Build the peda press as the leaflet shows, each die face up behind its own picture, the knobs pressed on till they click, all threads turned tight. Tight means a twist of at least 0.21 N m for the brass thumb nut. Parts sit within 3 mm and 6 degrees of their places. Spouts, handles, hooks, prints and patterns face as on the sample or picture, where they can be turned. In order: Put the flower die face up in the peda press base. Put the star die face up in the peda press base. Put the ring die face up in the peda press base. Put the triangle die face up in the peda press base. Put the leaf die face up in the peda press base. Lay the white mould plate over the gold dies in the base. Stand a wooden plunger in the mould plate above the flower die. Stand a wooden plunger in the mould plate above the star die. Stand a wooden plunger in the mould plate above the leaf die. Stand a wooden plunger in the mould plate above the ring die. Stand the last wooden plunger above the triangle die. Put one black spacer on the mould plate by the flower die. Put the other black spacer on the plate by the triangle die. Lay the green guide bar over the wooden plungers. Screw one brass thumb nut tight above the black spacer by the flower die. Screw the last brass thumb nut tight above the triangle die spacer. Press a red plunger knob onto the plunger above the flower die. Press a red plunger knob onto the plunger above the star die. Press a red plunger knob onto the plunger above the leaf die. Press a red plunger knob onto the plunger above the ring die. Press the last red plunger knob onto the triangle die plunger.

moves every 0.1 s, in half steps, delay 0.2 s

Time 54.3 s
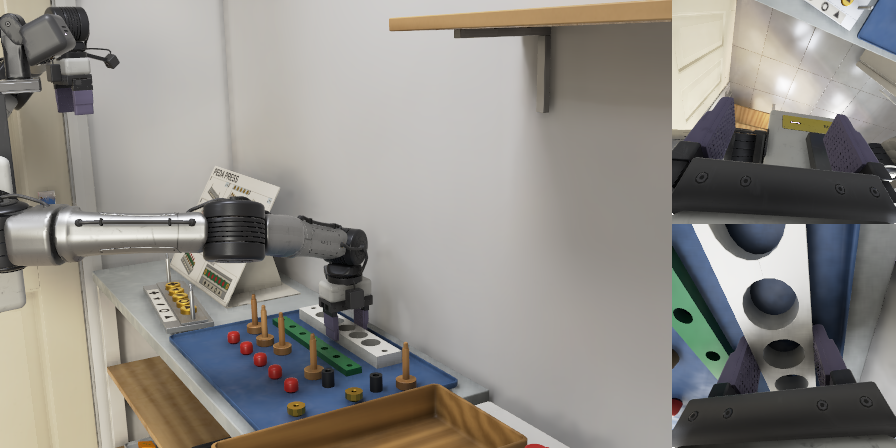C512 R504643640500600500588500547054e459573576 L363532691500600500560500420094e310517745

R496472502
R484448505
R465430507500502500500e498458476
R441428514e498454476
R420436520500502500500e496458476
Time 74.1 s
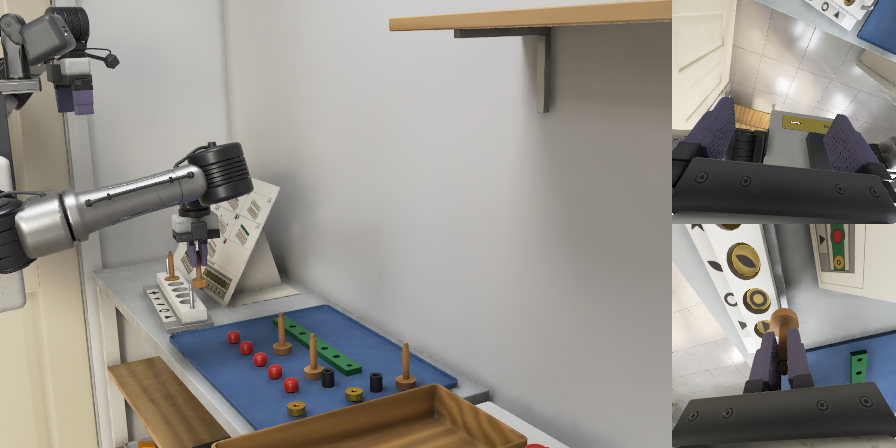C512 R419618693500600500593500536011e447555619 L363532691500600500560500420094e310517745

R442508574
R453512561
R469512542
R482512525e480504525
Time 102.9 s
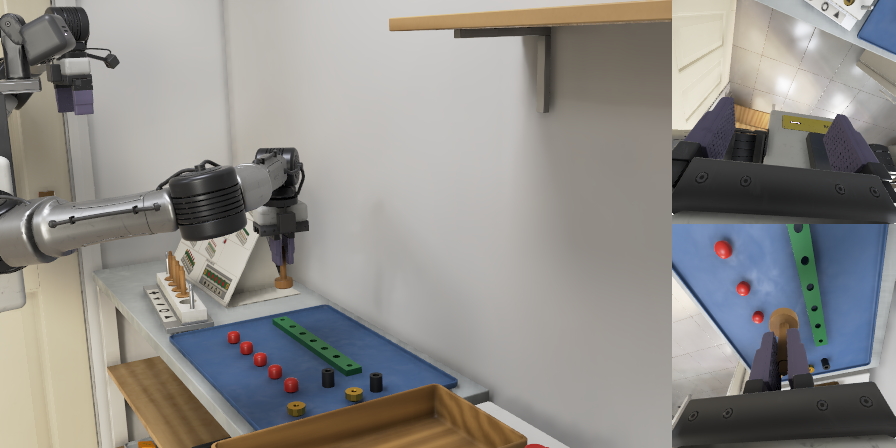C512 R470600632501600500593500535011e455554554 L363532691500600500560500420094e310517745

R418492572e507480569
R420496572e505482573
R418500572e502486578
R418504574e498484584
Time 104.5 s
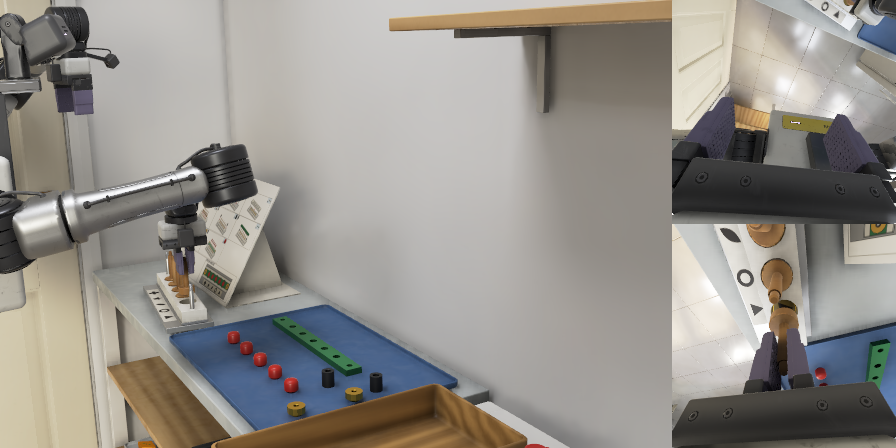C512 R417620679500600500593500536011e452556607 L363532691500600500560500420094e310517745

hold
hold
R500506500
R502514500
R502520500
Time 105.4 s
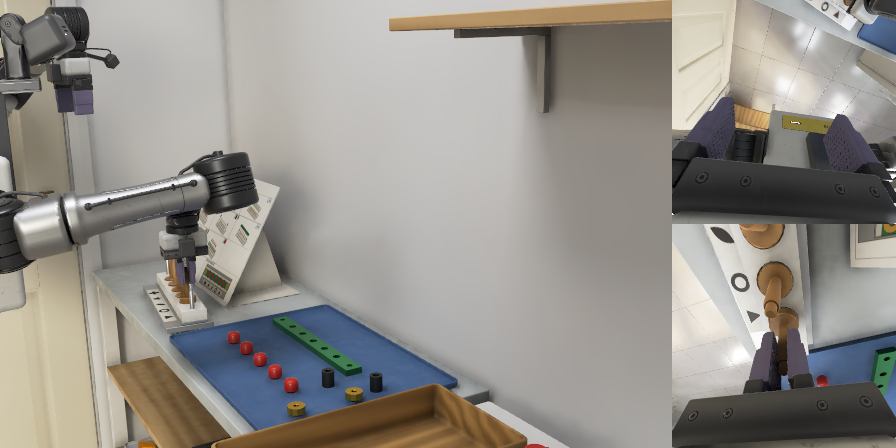C512 R418625679500600501593500536011e453559608 L363532691500600500560500420094e310517745

hold
hold
R500500500500500500527
hold
hold
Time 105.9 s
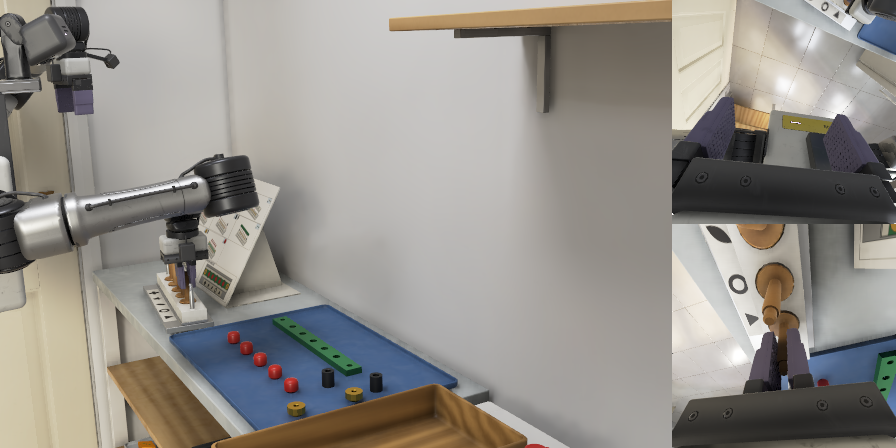C512 R418627679500600500593500536011e453560608 L363532691500600500560500420094e310517745

hold
hold
hold
hold
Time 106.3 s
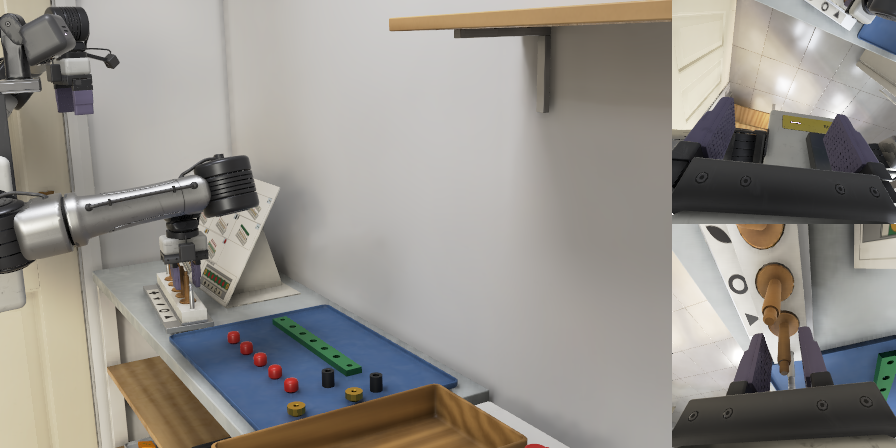C512 R418627679500600501593499536038e453560608 L363532691500600500560500420094e310517745

R503492492
R507484480
R517482455
R527484430
R537488410e519486407
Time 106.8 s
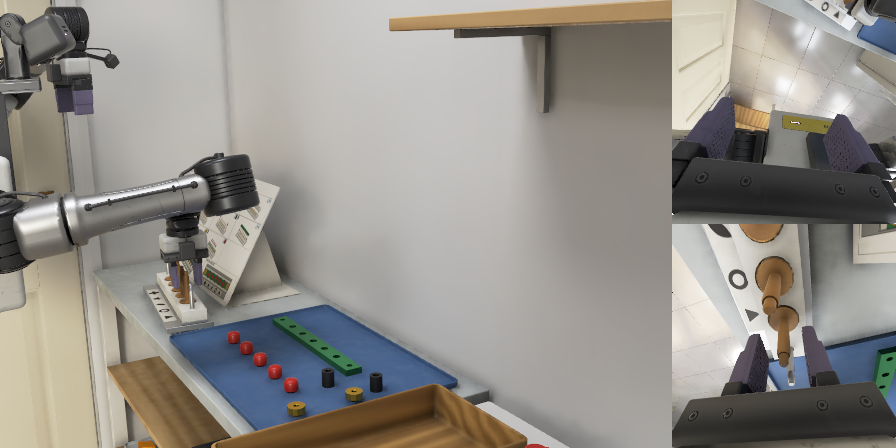C512 R419625676500600501593499536038e454558603 L363532691500600500560500420094e310517745

R545490403e516488393
R549494401e512500385
R551498402e504504386
R555502402e496504385
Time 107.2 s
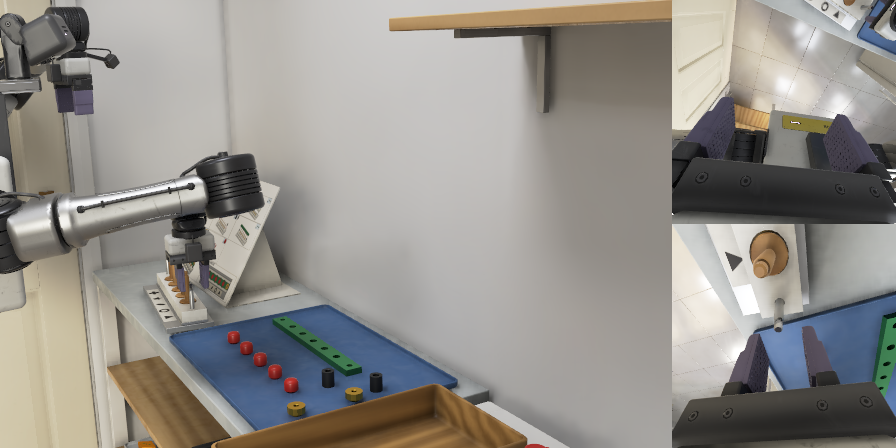C512 R427622657500600501593499536038e458557580 L363532691500600500560500420094e310517745

R559502404
R561502408
R565506411
R569508413
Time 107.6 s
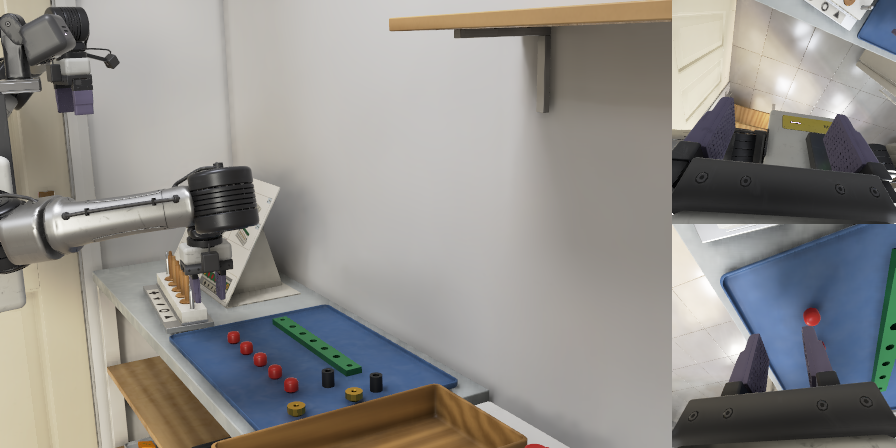C512 R439622636500600501593499536038e456559555 L363532691500600500560500420094e310517745

R572508415
R574508417e468510423
R576510419
R580512424
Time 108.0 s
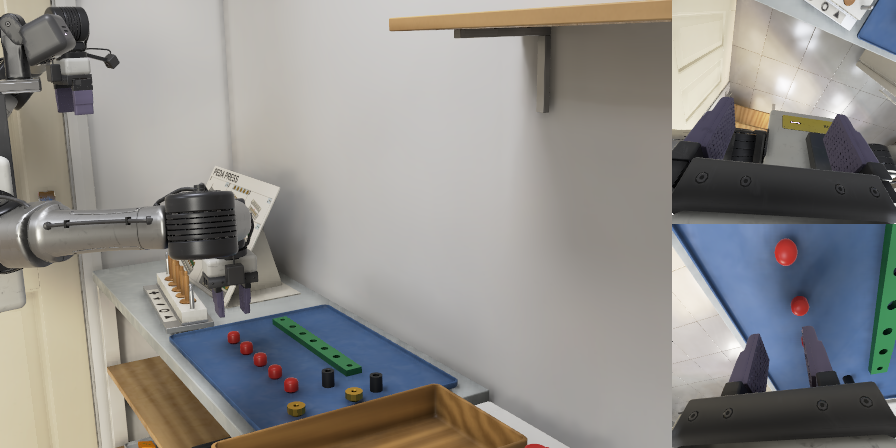C512 R454624618500600501593500536038e450563535 L363532691500600500560500420094e310517745

R582514426
R585514430
R587516434
R587522438
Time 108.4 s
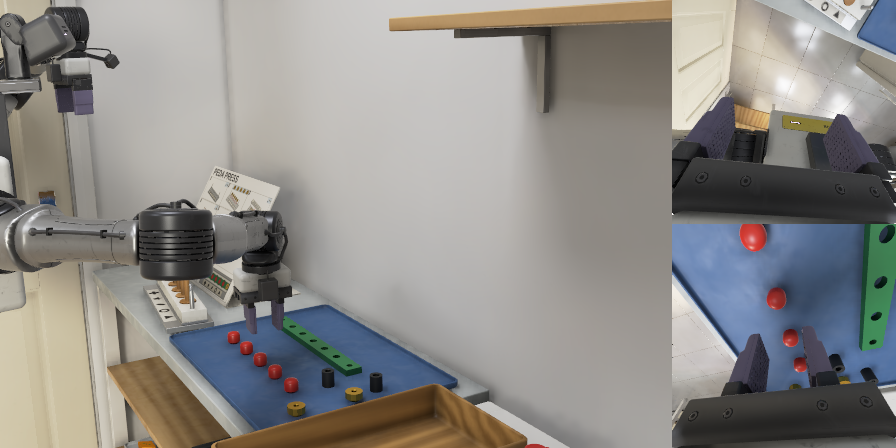C512 R471627601500600501593500536038e444566524 L363532691500600500560500420094e310517745

R582526444
R569526455e504500506
R555526468
R535524483
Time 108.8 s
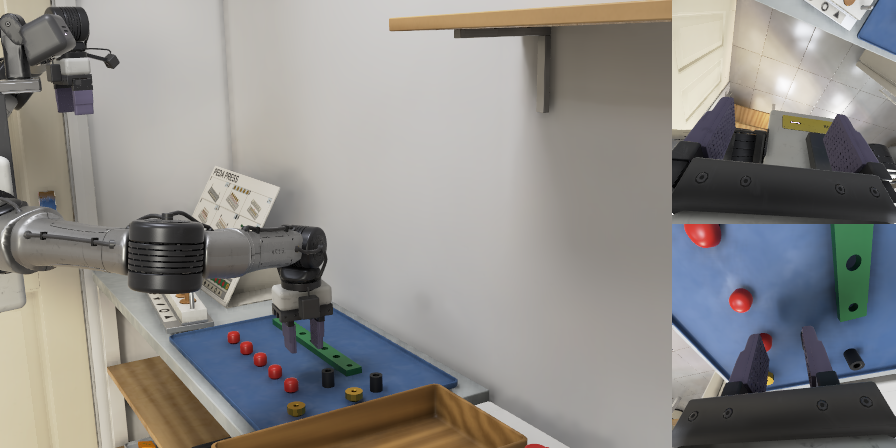C512 R489631588500600501593500536038e443568523 L363532691500600500560500420094e310517745

R517522491
hold
hold
R500500502
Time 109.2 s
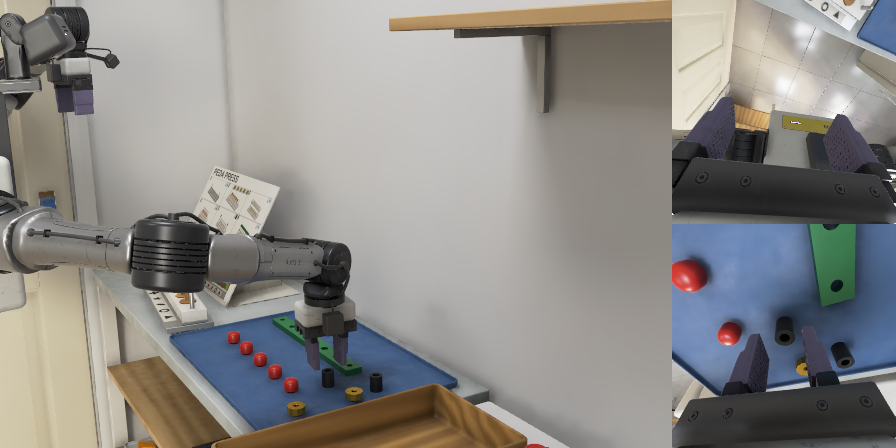C512 R495636585500600501593500536038e444569524 L363532691500600500560500420094e310517745

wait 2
R500500500
R500508500
R500520500
R500528500
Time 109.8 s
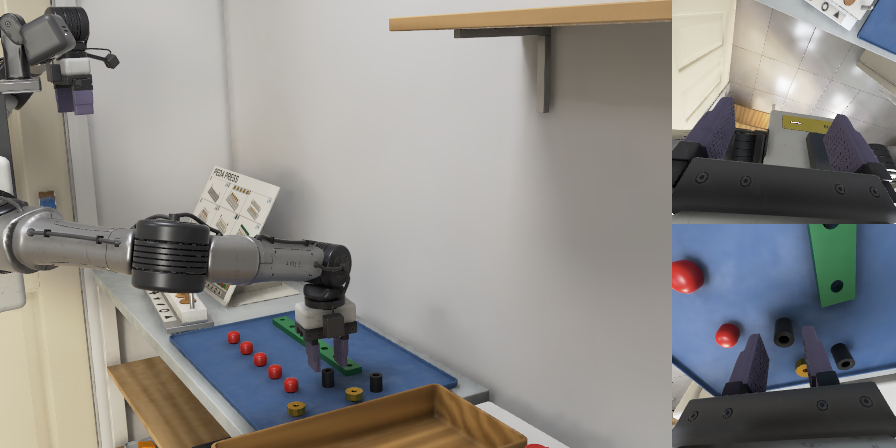C512 R495636585500600501593499536038e444569524 L363532691500600500560500420094e310517745

R500526500
R500518500
hold
hold
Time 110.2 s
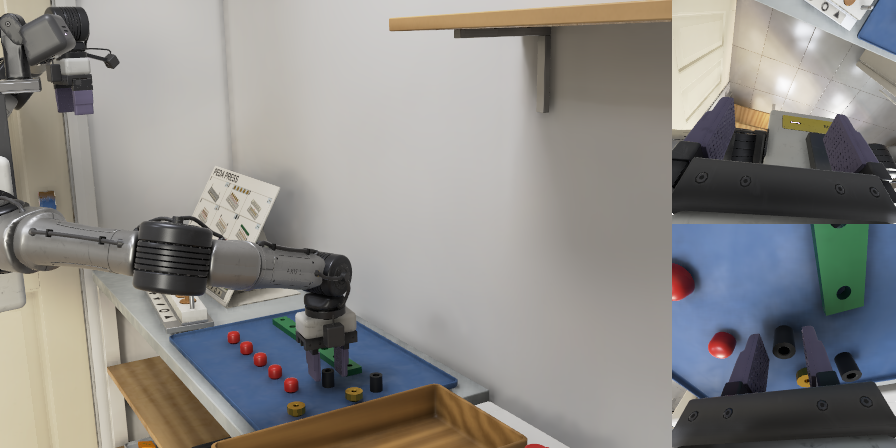C512 R495642585500600501593500536038e445570525 L363532691500600500560500420094e310517745

hold
R500500500500500500462
hold
hold
hold
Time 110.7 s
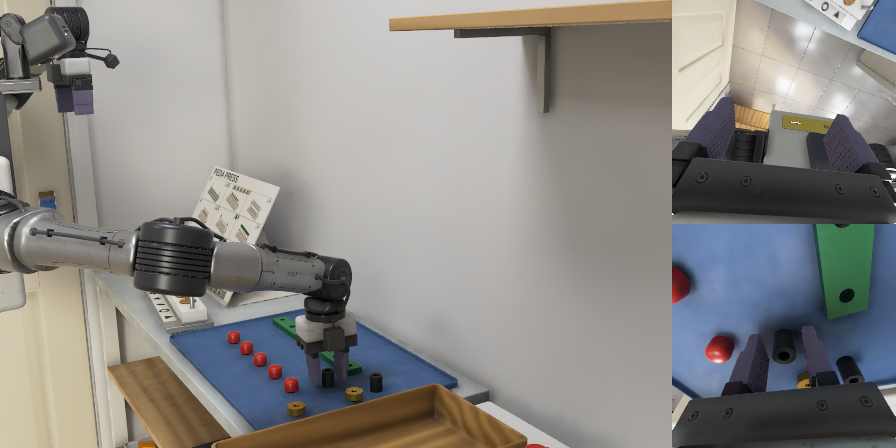C512 R495642585500600500593500536038e445570525 L363532691500600500560500420094e310517745

hold
hold
hold
hold
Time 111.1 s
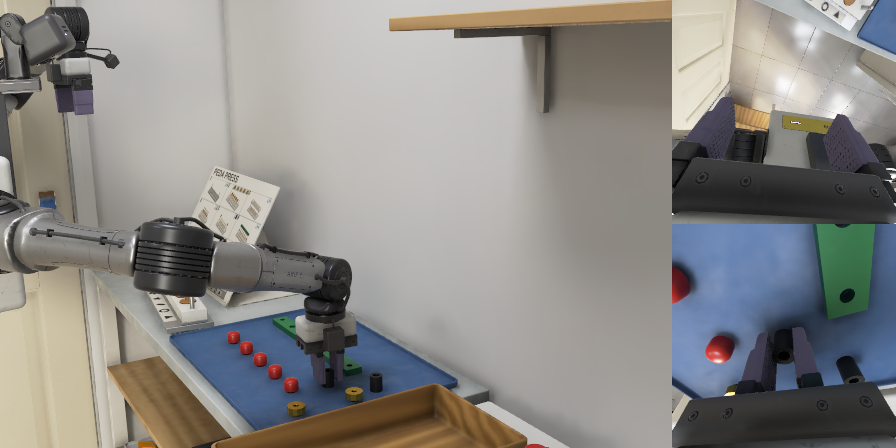C512 R495642585500600500593500536020e445570525 L363532691500600500560500420094e310517745

R500494502
R498482504
R489470519
R473462542
R457460565
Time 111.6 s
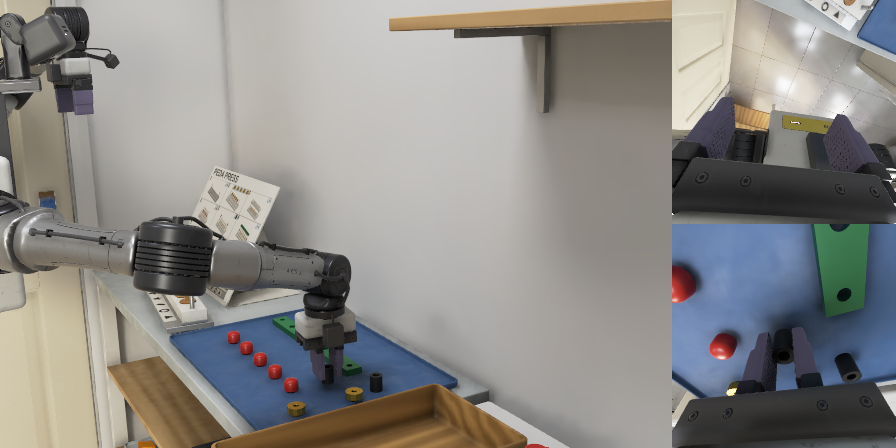C512 R494639586500600501593499536020e444569525 L363532691500600500560500420094e310517745

R448460580e518480531
R443464588e521474540
R441468590500500502500
R439472590
